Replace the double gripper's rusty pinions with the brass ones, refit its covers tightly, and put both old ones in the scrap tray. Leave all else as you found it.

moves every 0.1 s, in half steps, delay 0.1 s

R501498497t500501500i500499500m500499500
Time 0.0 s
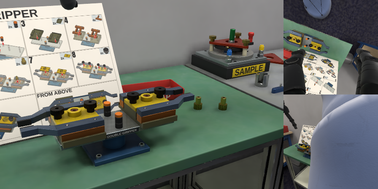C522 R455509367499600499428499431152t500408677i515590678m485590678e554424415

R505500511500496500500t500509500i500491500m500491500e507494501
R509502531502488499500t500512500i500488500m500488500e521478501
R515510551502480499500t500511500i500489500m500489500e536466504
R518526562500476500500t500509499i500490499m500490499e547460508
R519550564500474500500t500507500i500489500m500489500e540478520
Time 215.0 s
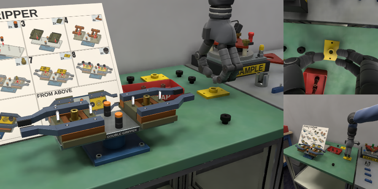C522 R554576478500600500545500411030t500472659i515524660m485524660e656456489

hold
R497496499
hold
R499498498
R501498497
hold
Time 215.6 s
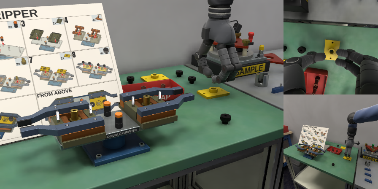C522 R553576478500600500545500411027t500474658i515524660m485524660e656456489

R501500497500502500500
R500512496502506499500
R499526494502510499500
R499532494
R500530496500504500500e495516507
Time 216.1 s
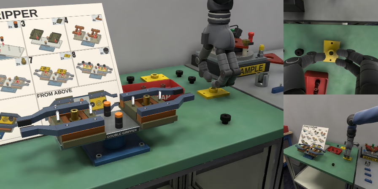C522 R553581478500600500540500408027t500474658i515524660m485524660e654459491

R501522497
R501512497
R501504497
hold
hold
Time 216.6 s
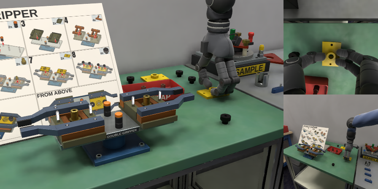C522 R553585478500600500539500408027t500474658i515524660m485524660e653460491

R500496496t500504500i500495500m500495500
Rt500511500i500489500m500489500
Rt500499500i500499500m500499500
Rt500503497i500497498m500497498
Rt500509493i500492494m500493494
Rt500521488i500483491m500483491
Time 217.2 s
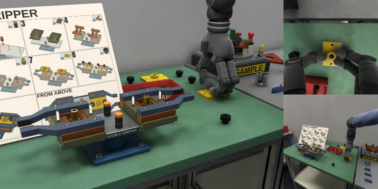C522 R553585477500600500539500408016t500480656i515518659m485519659e653460491

R499500498i500484492m500484492
Rt500519490i500483492m500483492
Ri500482491m500482491
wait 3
R501494497500500500500
R501490497
R501482497499500498500
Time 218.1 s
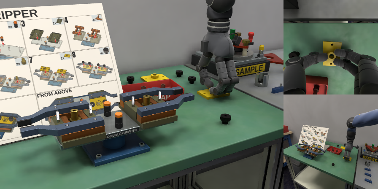C522 R553585478500600500539500408015t500481657i515519660m485519660e653460491

R498470496
R497452495497500499500
R495432491
R486412480e499456480
R470398464499498498500e482444473
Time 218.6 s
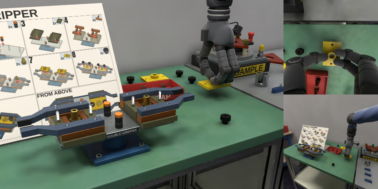C522 R553573476501600498539498408015t500481657i515519660m485519660e655453488

R450404438e460446474
R438422419499498498500e440452475
R428446407497498499500e423462477
R422466400497498499500e412472477
R423480398497498499500e406482478
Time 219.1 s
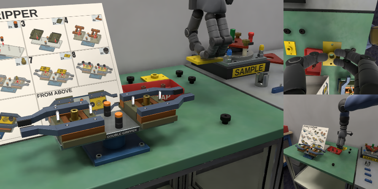C522 R540553460501600497541497409015t500481657i515519660m485519660e642442482

R422490396497498499500e403488478
R420498392497498499500e398494476
R421500394498498501500e399498473
R428502402498496501500e409502472
R435506412e417506473
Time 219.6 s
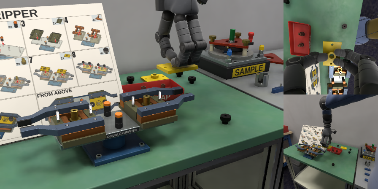C522 R516551430503600497543496410015t500481657i515519660m485519660e609436472

R444508425e429506476
R452510437e438510480
R466516450498498501500i500481489m500482489e454516490
R478520466e470518498
R489512483499500503500e486512503
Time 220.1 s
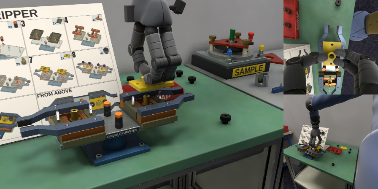C522 R503555413503600496545495411015t500481657i515519660m485519660e592438466

hold
hold
hold
hold
R499500498
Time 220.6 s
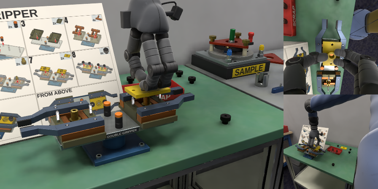C522 R502556412502600496545495411015t500481657i515519660m485519660e592439466

R498500501
R498500501503500501500
R501500497
R501504497
R501506497
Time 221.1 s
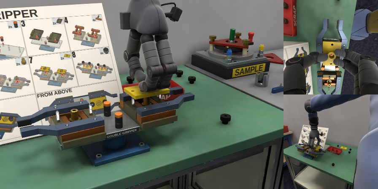C522 R502557412502600497545496411015t500481657i515519660m485519660e592439466

R501508497
R499508498
R499508498
R500508496
R500508496
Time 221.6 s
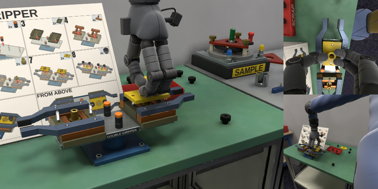C522 R502560413502600497545496411015t500481657i515519660m485519660e591441467

R501508497
R501508497
R501508497
R499506498
R499504498
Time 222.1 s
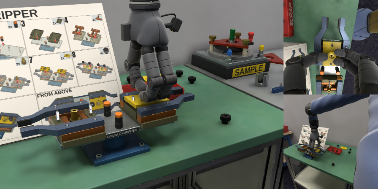C522 R502563412502600497545496411015t500481657i515518661m485519660e590442467

hold
R500500496
hold
hold
R501498497503500501500t500514493i500485491m500486491
R500498496504500503500t500505498i500495498m500495498
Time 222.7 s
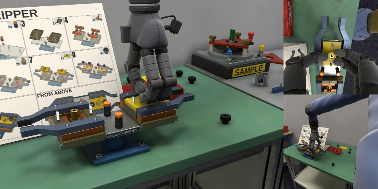C522 R502563412502600497545496411015t500481657i515519660m485519660e589442467

R502498495504500503500t500499500i500501500m500501500
R502500495504498503500t500498500i500502500m500503500
Rt500496500i500504500m500504500
R502500495
hold
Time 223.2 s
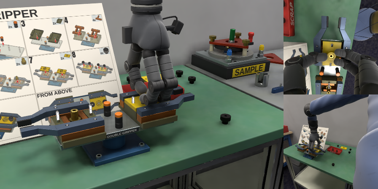C522 R502563412500600500545500411020t500478657i515521660m485521660e589442467

R501500497
hold
hold
hold
R501482497t500497500i500502500m500502500
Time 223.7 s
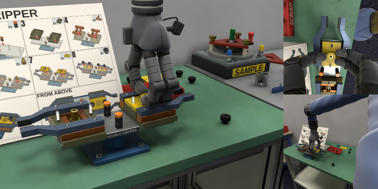C522 R503564412500600500545500411023t500477657i515522661m485522660e589442467

R499466498t500496501e512480492
R500450509t500497501
R503444523t500499501
R507454557
R507468588t500501500
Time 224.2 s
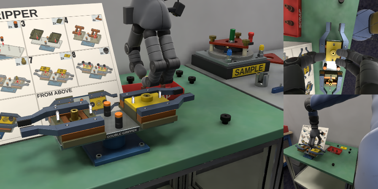C522 R503552419500600500545500411028t500474658i515524661m485524661e597436466

R509486610e550502524
R511494618e548504523
R510496625e544510525
R510496625e539512523
R511498622e532512519
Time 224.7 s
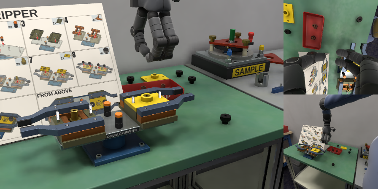C522 R506551451500600499545499411027t500475658i515524661m485524661e610437473

R511498627e527512518
R510498625e519514515
R511498622e513514512
R512498624e505514511
R510500625e498516510
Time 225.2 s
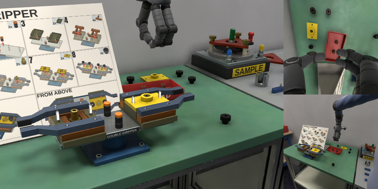C522 R509551486500600499545499411027t500475658i515524661m485524661e616440477

R508512613
R507528593
R505550567
R502570539
R501576515
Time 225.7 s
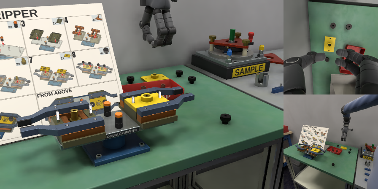C522 R511562510500600499545499411027t500475658i515524661m485524661e615449481

R501572502e487540518
R501558497502502499500
R500542496
R500522496
hold
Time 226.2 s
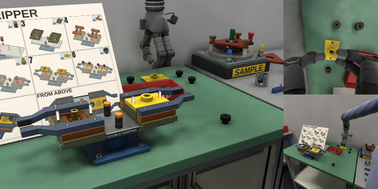C522 R512576511501600500545499410027t500475658i515524661m485524661e613456484

hold
hold
R499510494501504502500
R499526494501508502500
R501532493500508500500e497540517
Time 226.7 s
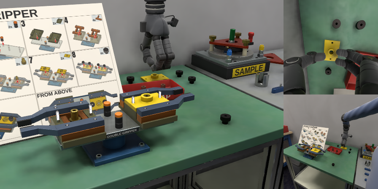C522 R512579510500600500542500409027t500475658i515524661m485524661e613458485

R500528496e499548521
R500522496500502500500e499540516
R501514497
R500504496
hold
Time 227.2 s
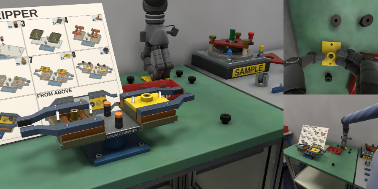C522 R511585510500600500540500408027t500475658i515524661m485524661e613464488

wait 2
Rt500508500i500491499m500491499
Rt500502500i500498499m500498499
Rt500508496i500493496m500493496
Rt500513492i500490494m500490494
Rt500518489i500485492m500485492
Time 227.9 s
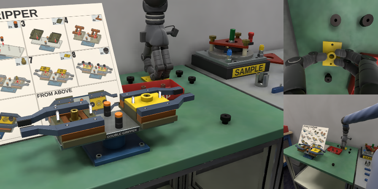C522 R511585510500600500540500408016t500480657i515519659m485519658e613464488

R501498497
R501500497t500518490i500482492m500484493
hold
Rt500519489i500481491
Rm500484492
hold
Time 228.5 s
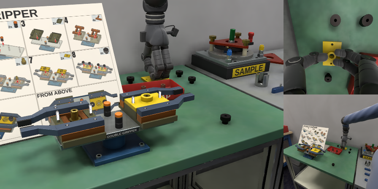C522 R511585510500600500540500408014t500481657i515519660m485517659e613464488

hold
R499494498
R499490498
R501482497500500500500
R501470497
R500452496
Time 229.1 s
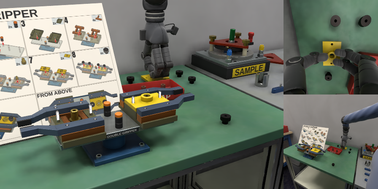C522 R511583510500600499540500408014t500482657i515519660m485517659e614464488

R500434491499500498500
R499416480
R497406463e502452479
R496408439497498499500t500518489i500480488e502450477
R496418417e501452475
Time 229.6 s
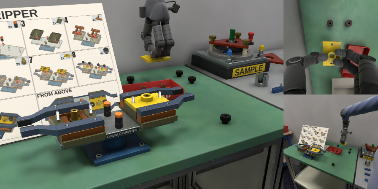C522 R511561502500600499540499408013t500482657i515519661m485517659e616451483

R495440397e496442466
R495460386499498498500e492452471
R495476377e491474482
R494490375497498499500e486490489
R489496373e477496489
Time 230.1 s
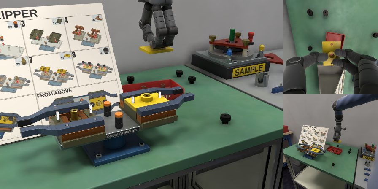C522 R510551472501600498542498409013t500482658i515519660m485516659e616440476

R482496372e467498488
R474498374496498497500e454500485
R469498377495498498500e445500481
R458498378e436502476
R451498381e427504472
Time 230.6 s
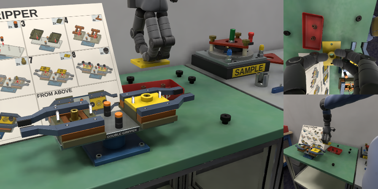C522 R502551439502600497543496410013t500482658i515519660m485516659e603438470

R440498387497498499500e419504465
R432498393e414506459
R424500400498498501500e411508453
R423500407e414510450
R428502416e421512451
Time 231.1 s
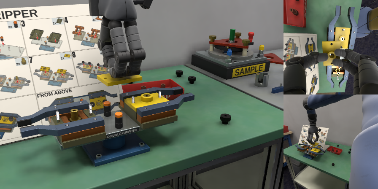C522 R483551412503600496544495410013t500482658i515519660m485516659e579438457

R434504424498498501500e429514453
R444506434e438514458
R453510448
R467516461
R480520474501500502500
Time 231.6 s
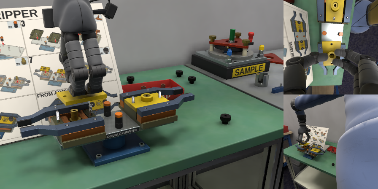C522 R470554397503600495545495411013t500482658i515519660m485516659e565440447

R491514487
R497502495
Rt500518490i500480487
hold
hold
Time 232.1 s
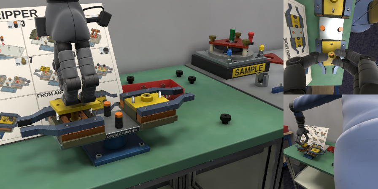C522 R468556394502600496545495411013t500482658i515519660m485516659e561442445

R496500497500506500500
R495502498502512499500
R497502499503510501500
R499500498503504501500
R501502497
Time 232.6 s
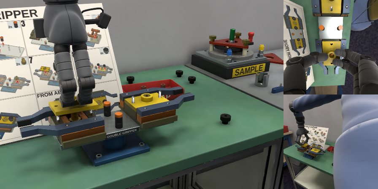C522 R467557395502600497539496408013t500482658i515519660m485516659e561443445

R500506496
R501508497
R501508497
R501510497
R500510496
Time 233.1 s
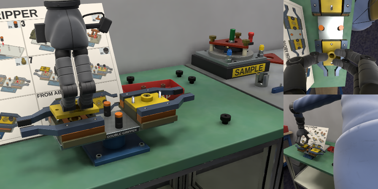C522 R467560395502600497539496408013t500482658i515519660m485515659e560445446

R500510496
R501508497
R501508497
R498508496
R498506496
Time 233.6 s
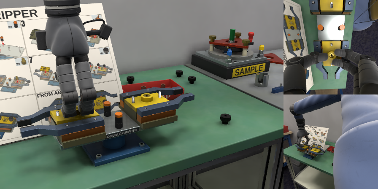C522 R467562395502600497539496408013t500482658i515519660m485515658e559446446

R498508496i500479486m500487493
hold
hold
R501500497503500501500t500509495i500489493m500493496
R503498496504500503500t500501500i500499500m500499500
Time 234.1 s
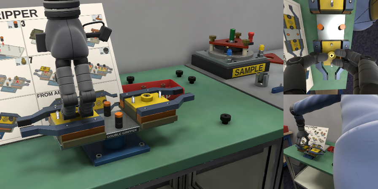C522 R467563395502600498539497408013t500482658i515519660m485515659e559447446

R503498496504500503500t500498500i500501500m500502500
R504500495504500503500t500497500i500503500m500503500
R504502495t500496500i500504500m500505500
R503502496
Rt500498500i500501500
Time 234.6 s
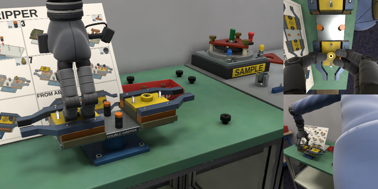C522 R468563394500600500539500408021t500478658i515523660m485519659e559446446

R501500497
Rt500499500
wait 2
R500478496
R498456496e510474488
R499440498m500501500
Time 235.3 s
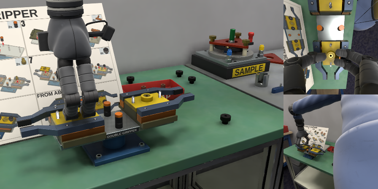C522 R468559394500600500539500408022t500476658i515522660m485520659e560443445

R501440497
R501460497m500502501
hold
hold
hold
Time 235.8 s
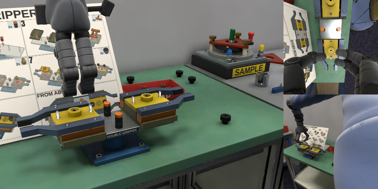C522 R468551394500600500539500408023t500476658i515522660m485522660e562439443

hold
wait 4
Rt500498504i500502503m500503503
Rt500484514i500517513m500517513
Rt500462520i500541520m500542520
Rt500445516i500556516m500556516
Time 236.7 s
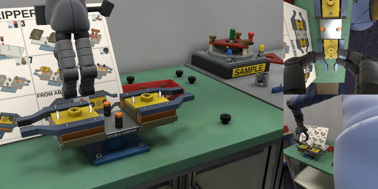C522 R468551394500600500539500408054t500462671i515538673m485538673e562439443

Rt500447505i500551505m500551505
Rt500469499
Rt500484497i500514497m500514497
hold
hold
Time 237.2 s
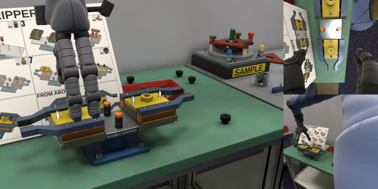C522 R468551394500600500539500408152t500409677i515590678m485589678e562439443

R504496498t500501500i500499500m500499500
R513492509500502500500t500509500i500490500m500490500
R524488521500504500500t500512500i500488500m500488500
R542488542500508500500t500511500i500489500m500489500
R558490556500512500500t500509499i500489499m500489499e556494548
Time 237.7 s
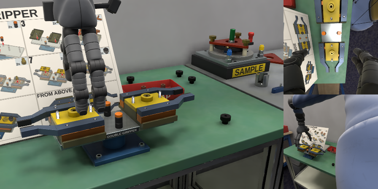C522 R473550399500600500536500407136t500419677i515578678m485578678e568438448

R574494570500516500500t500507500i500489500m500489500e574492557
R579496576502516499500t500506500i500489500m500489500e584474542
R579498585501518497500t500506500i500488500m500488500e588474540
R575494590499518498500t500507500i500488500m500488500e587490548
R569498595499518498500t500508500i500488500m500488500e585506553
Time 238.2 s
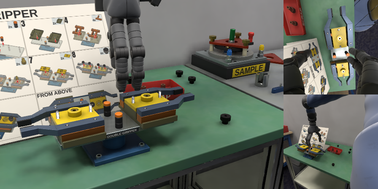C522 R494549422499600500521500402109t500430677i515561678m485561678e592433462

R563500601502518499500t500508499i500488500m500488500e578510548
R557498603502518499500t500509500i500488500m500488500e575512542
R553496603502518499500t500509500i500488500m500488500e571512538
R550496607501516497500t500509500i500488500m500488500e566514533
R546496607501516497500t500510500i500488500m500488500e559514528
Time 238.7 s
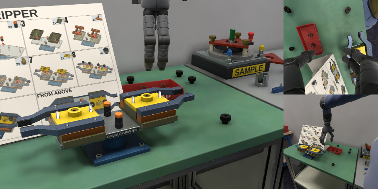C522 R508549447499600499506500400082t500441677i515546678m485546678e610435471

R545498610502518499500t500509500i500488500m500488500e556516525
R542498609502518499500t500511500i500494500m500495500e550516524
R540498610502518499500t500512500i500495500m500495500e544516520
R537500611504518498500t500512500i500496500m500496500e537518519
R536506610504518498500t500512500e531520518
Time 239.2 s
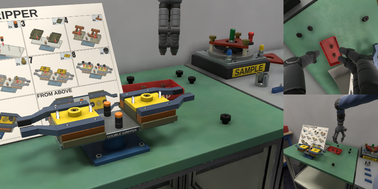C522 R521550481500600499488499401051t500459677i515533678m485533678e628440479

R537512607502518499500t500504499i500496499m500496499e528524519
R537522607503518501500t500514496i500487497m500487497e523528519
R534532602504516500500t500503499i500498499m500498499
R528544585504516498500t500513497i500492498m500492498
R522554565502514499500t500497502i500506502m500507502
